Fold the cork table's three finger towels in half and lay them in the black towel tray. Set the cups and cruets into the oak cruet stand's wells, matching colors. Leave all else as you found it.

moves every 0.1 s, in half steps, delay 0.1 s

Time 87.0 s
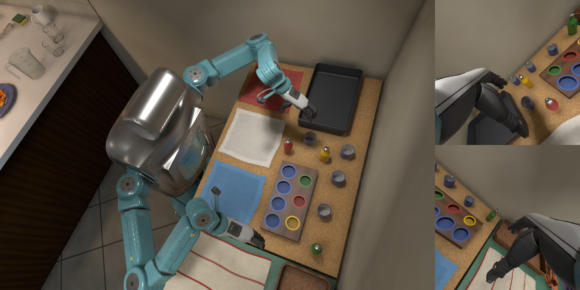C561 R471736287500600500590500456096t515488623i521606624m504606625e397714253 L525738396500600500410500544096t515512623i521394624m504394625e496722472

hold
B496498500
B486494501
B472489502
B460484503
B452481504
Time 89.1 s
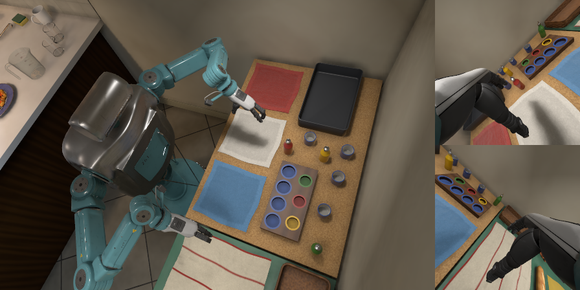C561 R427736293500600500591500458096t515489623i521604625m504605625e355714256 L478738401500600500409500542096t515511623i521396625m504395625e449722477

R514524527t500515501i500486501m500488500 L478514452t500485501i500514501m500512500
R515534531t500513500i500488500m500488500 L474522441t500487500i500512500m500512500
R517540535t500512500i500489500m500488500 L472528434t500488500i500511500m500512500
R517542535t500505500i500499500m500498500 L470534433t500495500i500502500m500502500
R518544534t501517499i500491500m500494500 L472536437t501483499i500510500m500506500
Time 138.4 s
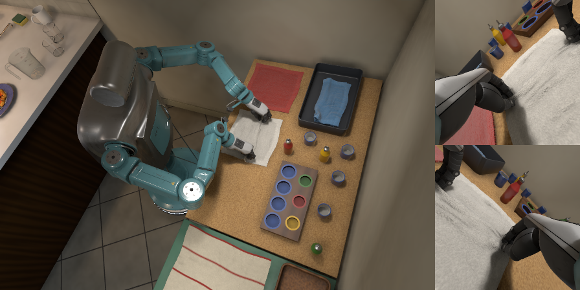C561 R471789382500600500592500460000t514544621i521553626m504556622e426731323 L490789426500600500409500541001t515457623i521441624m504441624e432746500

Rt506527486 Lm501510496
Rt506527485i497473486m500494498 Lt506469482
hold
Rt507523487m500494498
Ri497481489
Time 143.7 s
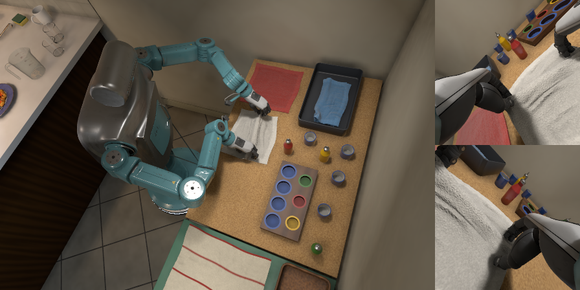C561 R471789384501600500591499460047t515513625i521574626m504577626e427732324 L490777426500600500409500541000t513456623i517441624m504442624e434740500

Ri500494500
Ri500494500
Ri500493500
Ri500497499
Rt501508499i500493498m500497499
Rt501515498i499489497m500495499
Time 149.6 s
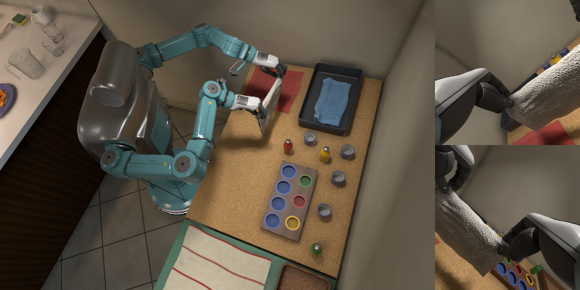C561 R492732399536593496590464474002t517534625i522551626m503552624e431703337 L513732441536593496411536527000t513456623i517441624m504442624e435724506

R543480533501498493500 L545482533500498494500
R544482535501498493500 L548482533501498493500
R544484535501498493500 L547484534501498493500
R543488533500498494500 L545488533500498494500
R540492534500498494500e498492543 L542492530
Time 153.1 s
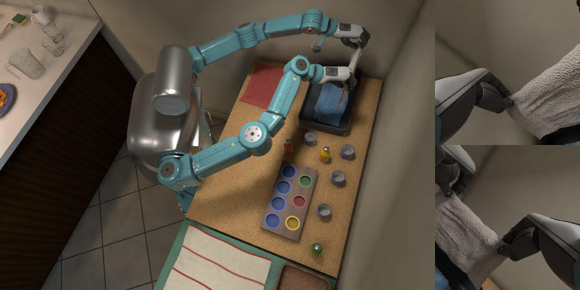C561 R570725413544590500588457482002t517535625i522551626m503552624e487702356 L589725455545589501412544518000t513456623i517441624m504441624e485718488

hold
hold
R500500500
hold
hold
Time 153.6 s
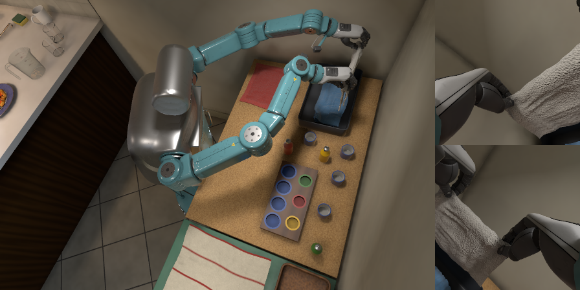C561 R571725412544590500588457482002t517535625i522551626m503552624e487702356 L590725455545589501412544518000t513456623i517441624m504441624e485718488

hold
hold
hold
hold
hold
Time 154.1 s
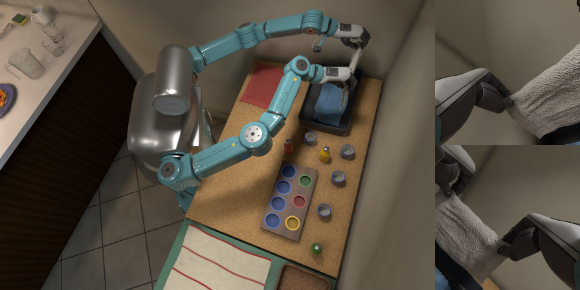C561 R571725412544590500588457482002t517535625i522551626m503552624e487702356 L590725455545589501412544518000t513456623i517441624m504441624e486718488

hold
hold
hold
hold
hold
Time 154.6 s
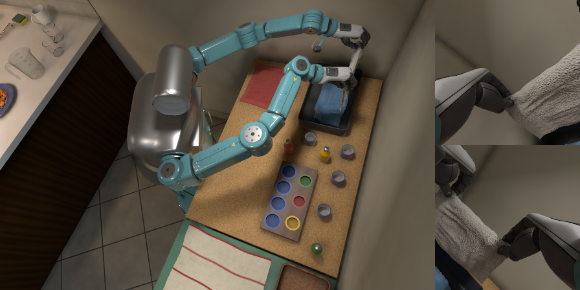C561 R571725412544590500588457482002t517535625i522551626m503552624e487702356 L590725455545589501412544518000t513456623i517441624m504441624e486718488

hold
hold
hold
hold
hold
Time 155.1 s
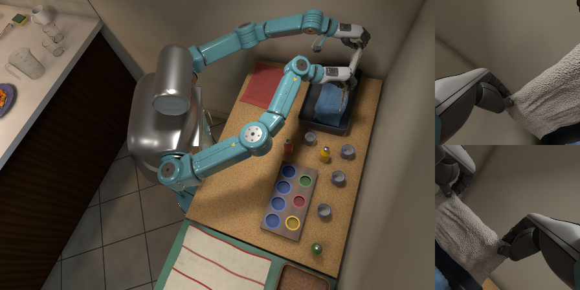C561 R571725412544590500588457482002t517535625i522551626m503552624e487702356 L590725455545589501412544518000t513456623i517441624m504441624e486718488

hold
hold
hold
hold
hold
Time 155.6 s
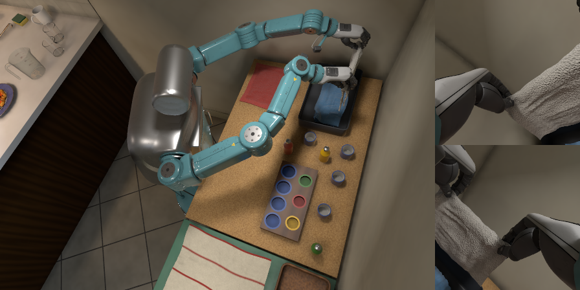C561 R571725412544590500588457482002t517535625i522551626m503552624e487702356 L590725455545589501412544518000t513456623i517441624m504441624e486718488

hold
hold
hold
R500504500 L500504500
R501508498501498498500 L503510500
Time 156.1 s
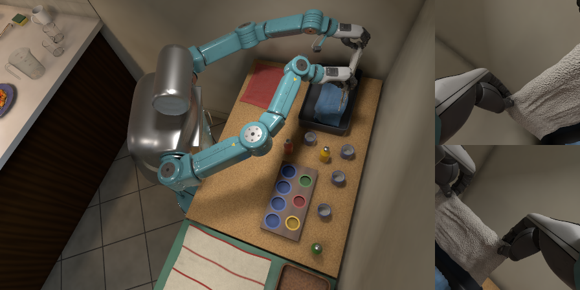C561 R571725412544590500588457482002t517535625i522551626m503552624e487702356 L590725455545589501412544518000t513456623i517441624m504441624e486718488

R504514498 L504516498
R507520498 L505520497
R507526498 L506524500
R507528498 L507528501
R507530498 L507532498
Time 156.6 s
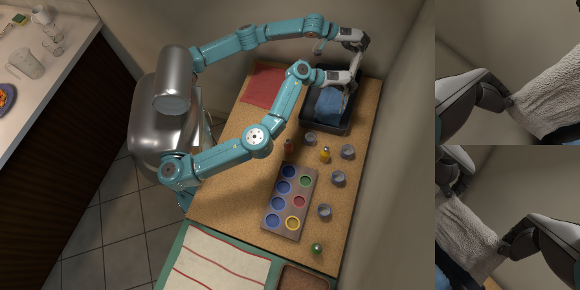C561 R572730412545589501588456482002t517535625i522551626m503552624e488705355 L591730455545589501412544518000t513456623i517441624m504441624e486721488

R508534496 L508534496
R508534496 L508534496
R508534496 L508532496
R507532498 L507534498
R507534498 L507534498
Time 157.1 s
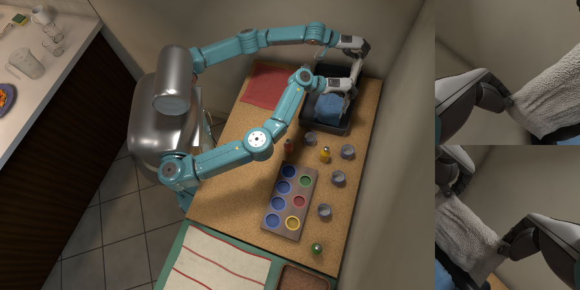C561 R574739411545589501588456482002t517535625i522551626m503552624e488710354 L593739454545590501412544518000t513456623i517441624m504441624e486725486

R507534498 L507534498
R507534495 L507534498
R507534495 L507534498
R508534496 L507534495
R507534498e499512504 L507536495
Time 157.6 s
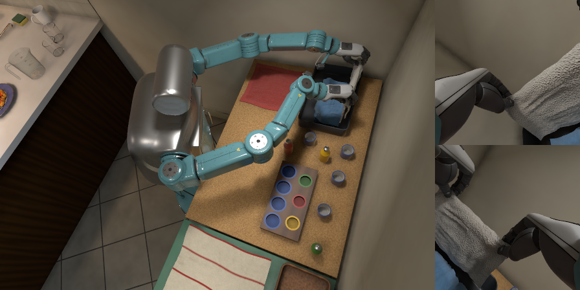C561 R576749410545589501588456482002t517535625i522551626m503552624e489716355 L595749453545589501412544518000t513456623i517441624m504441624e486729484

R504534498e499510502 L504534498
R498530499 L499530502
R492528504499498502500 L493528505500498503500
R484528507500498503500 L485526508
R478526510502500504500 L478526510500500503500
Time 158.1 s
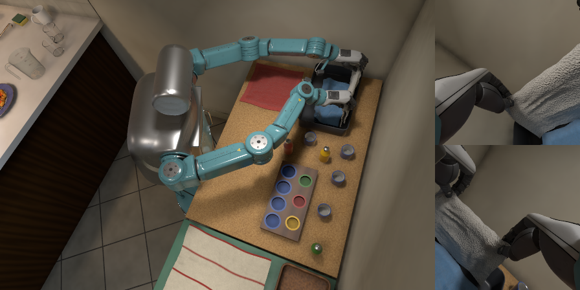C561 R576757411544590501589457483002t517535625i522551626m503552624e488719355 L595757454544590501411543517000t513456623i517441624m504441624e485733483

R478522510500500506500 L477524512502500504500
R477520512500500506500 L477522512500500506500
R475522511500500506500 L475522511501500508500e488502524
R474522509499498507500 L475520511501498508500
R475522511501498508500 L477520509500498506500
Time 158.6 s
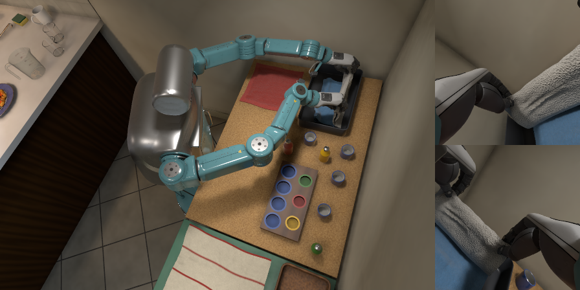C561 R569764414540592502591461483002t517534625i522551626m503552624e488722355 L588764457539592502409538518000t513456623i517441624m504441624e482736490

R477522509502500507500 L477522509500500506500
R478522510502500507500 L478524510502500507500
R478522510501500508500 L478524510501500508500
R478524510501498508500 L478524510501500508500
R478524510501498508500 L478524510501498508500
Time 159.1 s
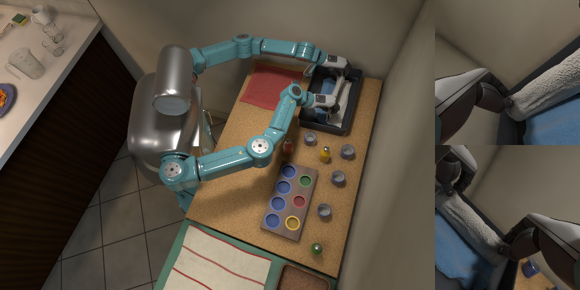C561 R563770416533594503593468483002t517534625i522551626m503552624e488725355 L582770459533594503407532517000t513456623i517441624m504442624e478738494

R479524509502500507500 L479524509501498508500
R479524509500500506500 L479524509502500507500
R479526509500500506500 L478524510502500507500
R478524510502498507500 L478524510502500507500
R479522509502498507500e496520502 L479524509500500506500
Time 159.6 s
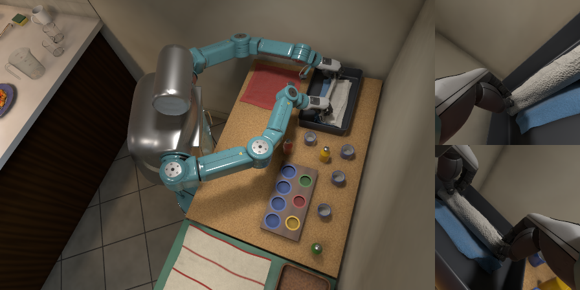C561 R557777419527596505595474483002t517534625i522551626m503552624e487728355 L575776462527596505405525517000t513456623i517441624m504442624e475740498

R481522507500500506500 L482524509500500506500
R484520507499500504500 L485518506500500506500
R488516505499500504500 L488516505i503521491
R492512504500500503500 L490512505500498503500
R492508504 L493508505
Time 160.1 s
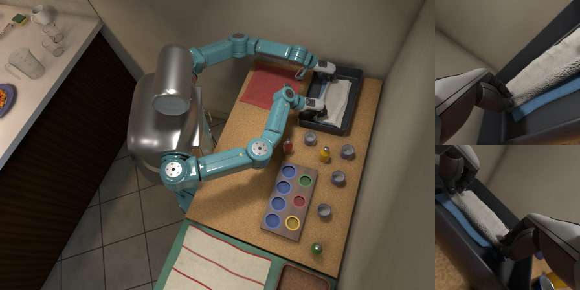C561 R552782421523597505596479483002t517534625i522551626m503551624e486732356 L571782464522597505404521517000t514456623i518441624m504442624e473742500

hold
hold
L500500500
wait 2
R500500500502500501500t501525490i497484493m501498498 Lt505477488i501515494m500506497
R499500502500500503500t499504497i499505499m501513501 L499498502500500503500t502501498i502498499m500492500
R499500502500500503500t498483500i500525501m500527502 Lt501525501i502481501m500484501
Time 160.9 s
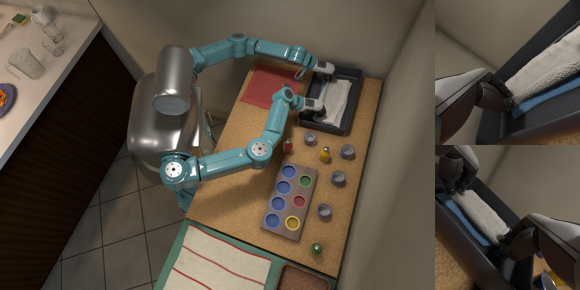C561 R551782421522597505596479483003t518534625i525550626m504553624e486733356 L570783464522597505404521517001t514457623i519441624m504441624e472742501

R499498502500500503500t498477500i497531500m500523501 L497498500500500503500t501532501i502477501m500479501
R497498500500498503500t499477500i498525499m500518500 L497498500500500503500t500529501i501481501m500483501
R497496500500498503500t499489499i498511498 L497498500500500503500t500514500i500492500m500491500
R499496502500500503500t500497500i499503499m500504500 L499498502500500503500t500504500i500498500
R499498502500500503500 L499498502500500503500
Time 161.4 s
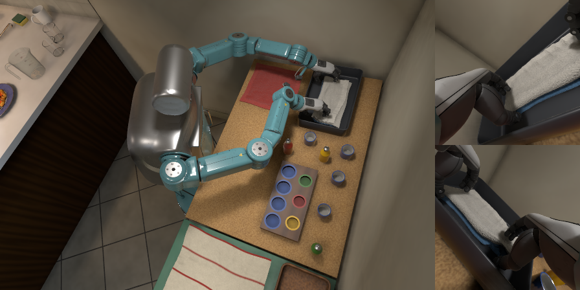C561 R551782421519598506597482484055t515511624i521582625m504582625e486732356 L569782465519598506403518517056t515489624i521418625m504418625e473741501

R499498502500500503500 L497498500500500503500t500499500
R499498502500500503500 L497498500500500503500m500501500
R499494502 L500494500
R499488502 L500488500
R500480500 L500480500
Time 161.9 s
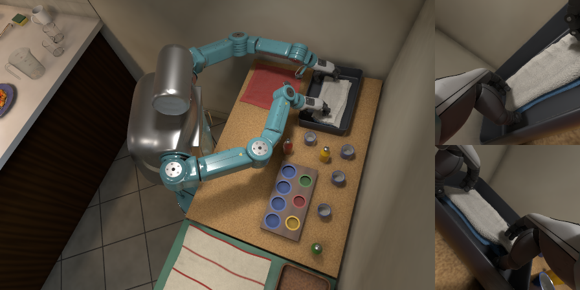C561 R550781422517598506597484484055t515512625i521582625m504582625e486732357 L569781465517598506403516517055t515488624i521418625m504418625e473741501

R501472498501500498500 L503472500
R503464497 L504462498500500497500
R505456497500500497500 L505456497
R507450495 L505452497500500497500
R508450494500500497500e508468496 L507450495500500497500
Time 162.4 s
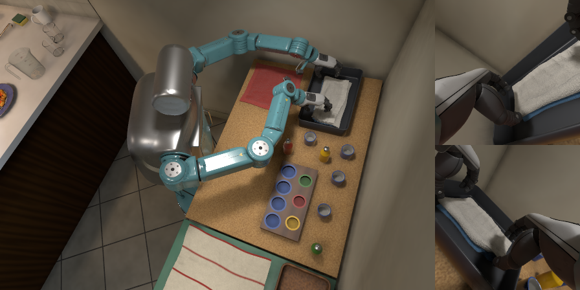C561 R551771421519598506597482484055t515512625i521582625m504582625e487728355 L570771465519598506403517517055t515488624i521418625m504418625e474738501

R511450493498500496500 L511448493500500497500e510474498
R512448492498502496500 L512448492500500494500
R515448492498502496500 L513450490
R516450490500500494500 L516450490498500496500
R517452489 L520452488500502494500
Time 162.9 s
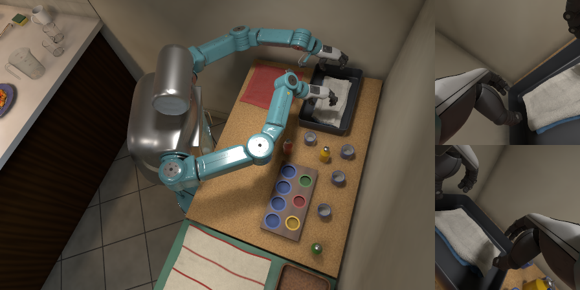C561 R555757419522597505596479483055t515512625i521582625m504582625e489720354 L573757462522597505404521517055t515488624i521418625m504418625e477732499

R519454487501500496500e504470495 L519454487
R517460489500500494500e503462497 L517460489500500497500
R515468489e501468496 L515466489498500496500
R513476490500500497500 L512474492
R510484495500500497500 L510484495500500497500
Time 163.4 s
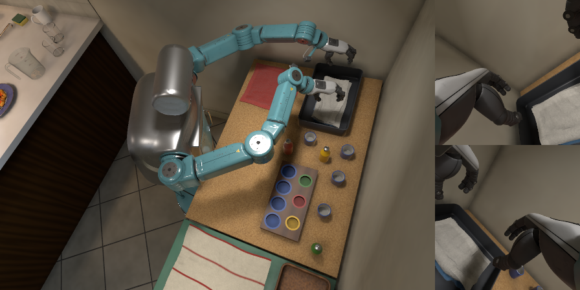C561 R559747416526596505595475483055t515512625i521582625m504582625e489712353 L578747459526597504405525517055t515488624i521418625m504418625e481727495

R505490497 L505490497
hold
hold
hold
B498500501
B489501505
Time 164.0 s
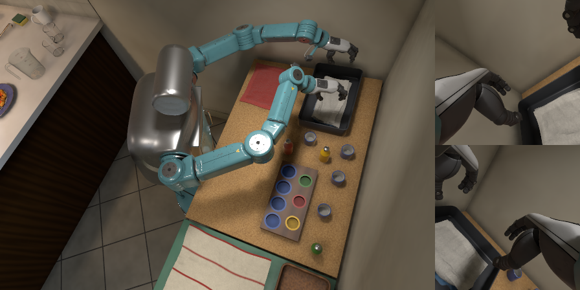C561 R560745415527596505595474483055t515512625i521582625m504582625e489711352 L579745459527596504405525517055t515488624i521418625m504418625e482726494

B474503511
B460504517
B450505521
B446505523
B448505522
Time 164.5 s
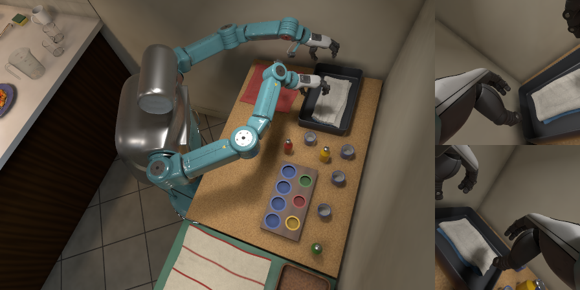C561 R543745426527596506596474488055t515512625i521582625m504582625e475711359 L559745470526596506404525512055t515488624i521418625m504418625e461726500

B456504519
B467503515
B481502509
hold
hold
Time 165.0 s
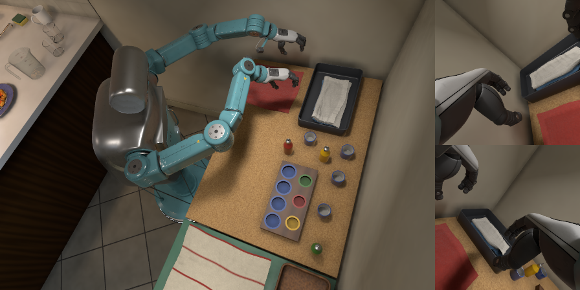C561 R518744437527596508596474495055t515512625i521582625m504582625e455711366 L532744482526596507404526506055t515488624i521418625m504418625e432726506

hold
hold
hold
hold
hold
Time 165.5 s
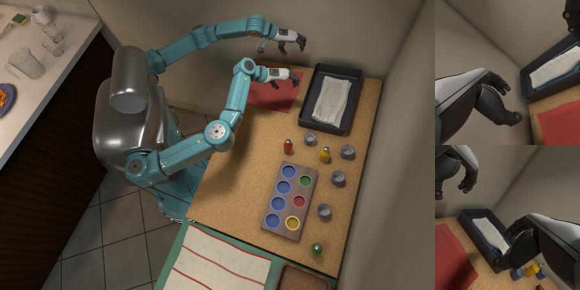C561 R519745437526596508596474494055t515512625i521582625m504582625e456711366 L533745482526596507404526506055t515488624i521418625m504418625e432726506

R493506505500504503500 L495506503502502501500
R485512508502506504500 L491512508502506504500
R477522512502508507500 L487522512500508506500
R470532517502512507500 L483530514502510507500
R463542522502514510500 L476542516504514511500
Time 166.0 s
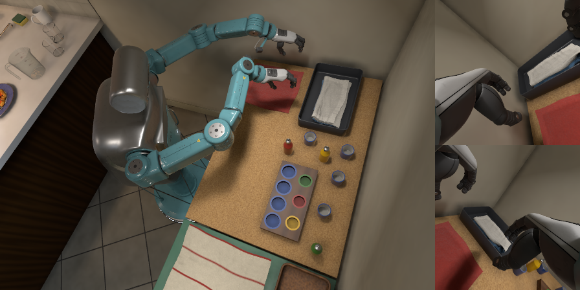C561 R516747439524597508597477490055t515512625i521582625m504582625e455712368 L531747484524597507403523510055t515488624i521418625m504418625e431727508

R459548523504514511500 L475550521504516511500
R459554520505516512500 L475554521504514511500
R462558520504516511500 L475558518505514512500
R467560517504514511500 L477558515505514512500
R471560515504512511500 L477560515504512511500
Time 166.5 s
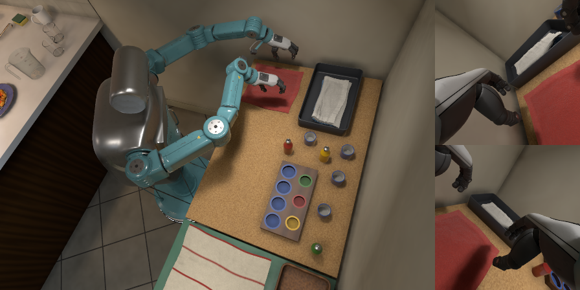C561 R505761445515598509596487476055t515512625i521582625m504582625e451719376 L524761489515598509404513524055t515488624i521418625m504418625e426731512

R476562513504510511500e485524521 L478562513504512511500
R480564512504510511500 L481564510504512511500
R484564507502510510500 L484566507502508510500
R488562505504508508500 L488564505501506508500
R495554503 L495554503502504504500
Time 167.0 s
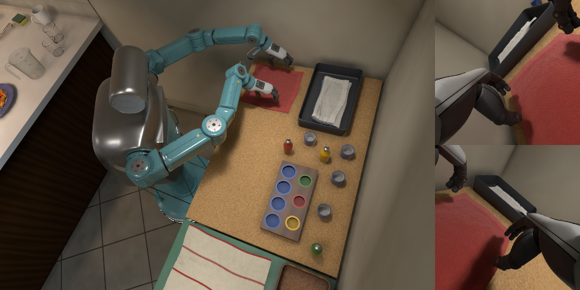C561 R499778448506599511594498466055t515512625i521582625m504582625e447727382 L518778492506599511406502534055t515488624i521418625m504418625e423736513

R499546502 L497546500
R500534500 L500532500
R500522500 L500522500
R500512500 L500512500
hold
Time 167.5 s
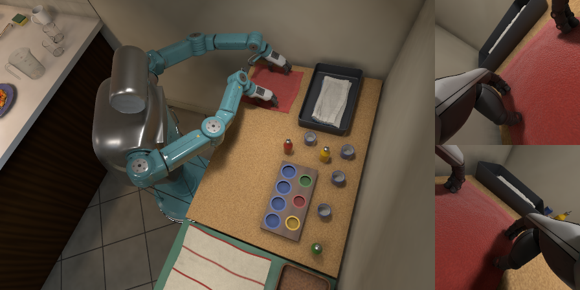C561 R498789449505599512593500464055t515511625i521582625m504582625e444733384 L517789492505599512407500536055t515488624i521418625m504419625e423741511

hold
R500508500499500502500t500504500i500497501m500498501 Lt500497500i500503500m500503500
R500508500498500499500t500506500i500495501m500496501 L500506500498500499500t500495500i500505500m500505500
Ri500495500 Lm500505500
Ri500494499m500495500 Lt500495500i500505500m500505500
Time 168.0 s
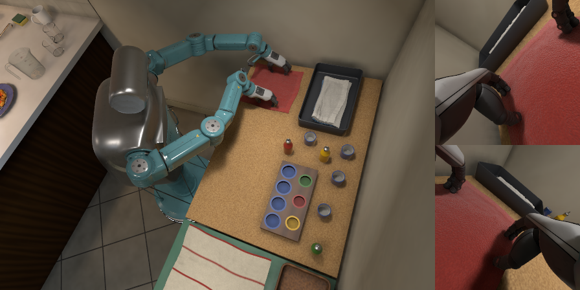C561 R498789448507599511593498464052t515513625i521579626m504581625e444733384 L517789492506599511407502536052t515488624i521419625m504422625e423741512

Ri500494500m500499500 Li500505500m500505500
Ri500495500 Lt501495500m500505500
Rt499500500i500495500 Lt501495500i500505500m500505500
R500508500i500494500m500499500 Lt501495500m500505500
Ri500495500 Lt501495500i500505500m500505500
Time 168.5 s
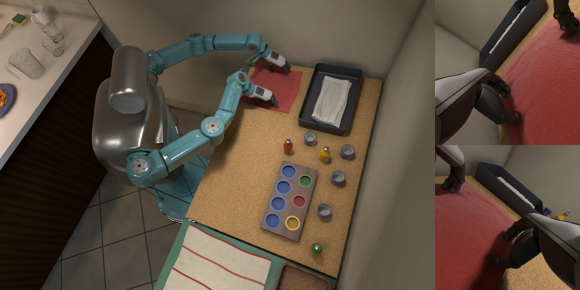C561 R498789448507599511593498464048t515513625i521571625m504581625e444733384 L517789492506599511407502536046t514486624i521422625m504428626e422741512

Ri500495500 Lt501495500m500506500
Ri500494500m500500501 Lt501495500i500505500m500506500
Ri500494500 Lt501494500i500505500m500506500
Ri500494500 Li501506500m500506500
Ri500494500 Lt500494500m500506500
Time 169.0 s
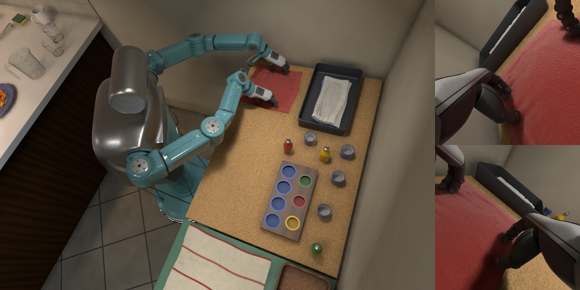C561 R498789448506599511593498464043t515513625i521562626m504581625e444733384 L517789492506599511407502536039t515484625i521423626m504437626e422741512

Ri500494500 Lt500494500i500501500m500506500
Ri500493500 Lt500493499m500506499
Ri500493499 Lt500493499m500506499
Ri500493499 Lt501493499m500506499
Ri500493499 Lm500505500
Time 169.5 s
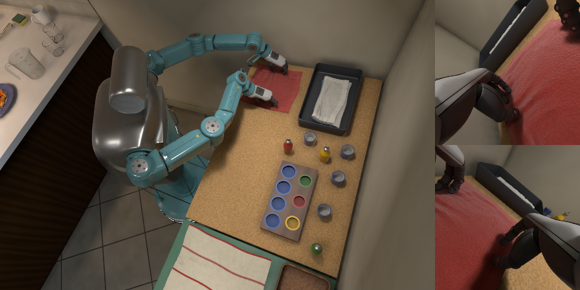C561 R498789448507599511593498464039t515513625i521553626m504581625e444733384 L517789492506599511407502536029t515479624i521424626m504445625e422741512

Lt500495500m500505500
Rt500516497i499492496m500495499 Lt500495500m500505500
Rt502531493i498485492m500489498 Lt500495500
Rt503542487i498481489m500484497 Lt500494500m500503500
Ri498485491m500484497 Lt501489498i500508499m501503498
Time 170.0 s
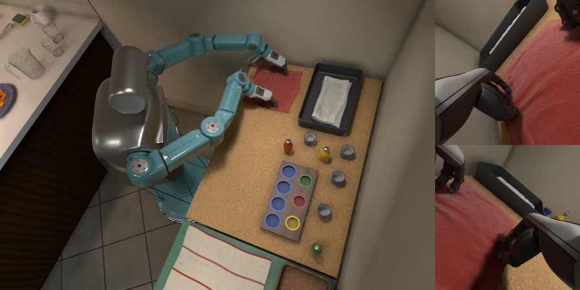C561 R498789448507599511593498464013t516530622i520539621m504578624e444733384 L517789492506599511407502536024t515476625i521424626m504452626e422741512

Rt504526489i498484490m500487497 Lt502475492i500518496m501508495
Rt505526489m500490498 Lt504463485i500527492m501512493
Rt505526489m500492499 Lt504468485i499523492m501511494
Rt506527488 Lt503472487i499515495
Rt506527488m500495499
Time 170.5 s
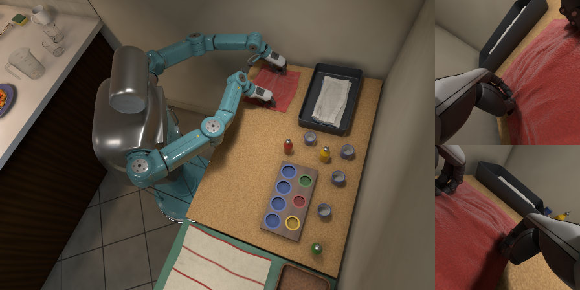C561 R498789449506599511593498464000t512537621i520542623m504561622e444733384 L517789492506599511407502536000t519457620i521441622m504456624e422741512

Rt507527488m500495499 Lt501478489i500513495
Rt507526488m500495499 L499506504t501477488i500515494
Rm500494499
Lt500477488i499516494
R500502500
hold
R500500500 L500504503t501478488i500517493
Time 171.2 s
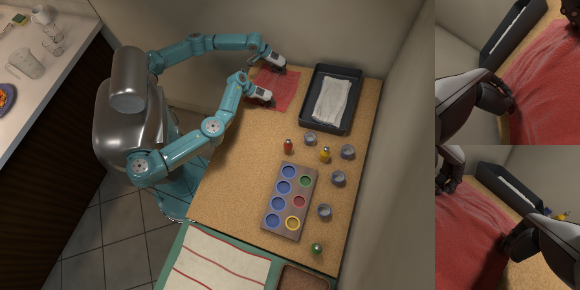C561 R498789448506599511593498465000t510544620i520539621m504560622e444733384 L517789492506599511407502536000t519454620i520439624m505459622e422741512

R500498500 L499502504i500518493
hold
R499498502 L499500502t501487493m500502499
hold
hold
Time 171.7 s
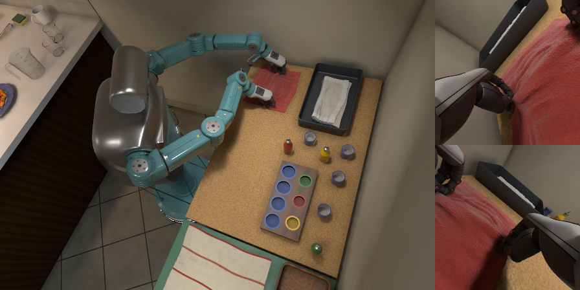C561 R498789449506599511593498465000t510545619i520538621m504560623e444733384 L517789492506599511407502536000t517446617i521441623m505464619e422741512

Lt502487492
hold
Li499517493
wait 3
L501502498
hold
hold
R500496500 L500498500
R500490500t507514494i499494496m500497499 L500496500t501494497i498511495m500495502
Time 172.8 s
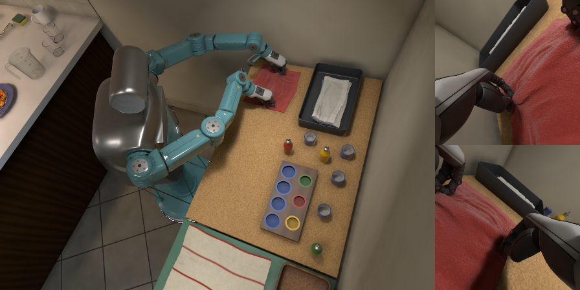C561 R498789449506599511593498464000t510545619i520538621m504560623e444733384 L517789492506599511407502536000t517446617i523441624m505464619e422741512

R501484498t506493502i502519506m500508502 L500490500t499516505i499496500m499478507e500490506
R501482498t504472505i503537506m500519502 L500486500t498534508i500481502m499463508
R500484500t503468505i502542504m500519502 L500486500t498534507i499478502m499466504
R499488502t502474503i499523500m500513501 L500488500t498529503i499483501
R498492499499498502500i498516497m500506500 L500490500m500487498
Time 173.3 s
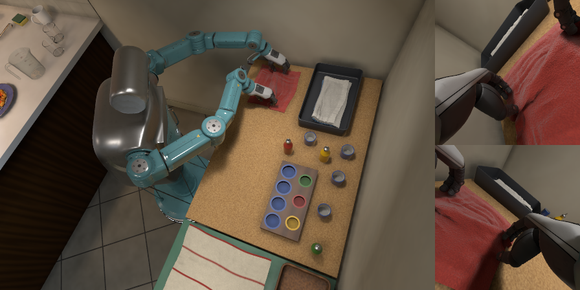C561 R498785449506599511593498464043t514519624i522575627m504579625e445731384 L517786492506599511407502536037t516476624i522422626m504428626e423739513

R501494498496496502500i498510498m500503500 L500490500499500502500
R501494498496494502500m501502500 L498492499496500502500
R500494500496494502500 L500492497496500502500
R500496500496492502500m501499500 L500494497496498502500
R500498500496492502500i500502500m501498500 L498494496495498503500
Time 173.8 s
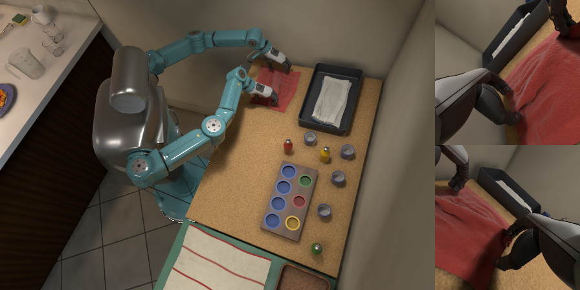C561 R498783448504600508595499469058t515511624i521585624m504585626e446730383 L517783492505600509406501535055t515488624i521418625m504418625e423738513

R500498497495490503500i500501500m500497499 L497496495493498505500
R498498499495490503500m500496499 L498498496495498503500
R500500500496492502500i500500501 L498500496496498502500
R500500500496496502500i500499501m501497500 L500500497496500502500
R500500500499498502500i500498501m501497500
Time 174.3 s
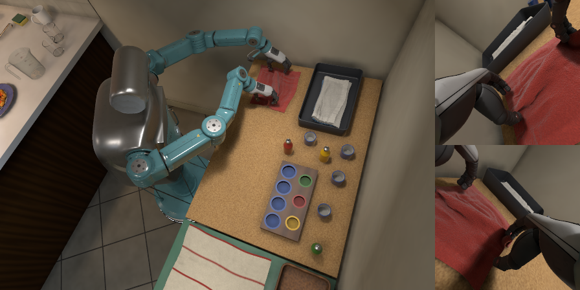C561 R498783448501600504597500477057t515511624i521585625m504582625e446729383 L516783491502600504406500534055t515488624i521418625m504418625e423738513

hold
Ri500499500
Ri500499500
R498500499 L498500499
R498500490500502500500i499499500m500501500e509494489 L499500489 B502501502
R497500476 L499500476502502501500 B505503506
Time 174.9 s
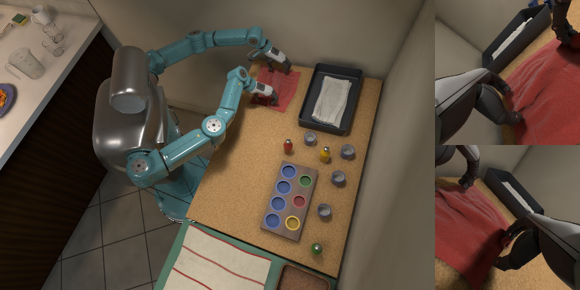C561 R497782448501600504597500477055t515511624i521583626m505580625e446729383 L516783490501600503406500534055t515488624i521418625m504418625e423738512

R496500468500504500500 L501502464500504500500 B508505510
R494502461499506502500i500499500m500502501 L502502457500506500500 B509507513
R492500459499506502500 L499502457500506500500 B509507513
R493500465500504500500i500498500 L498500462 B508506511
R495500475 L500500472500504500500 B505504508
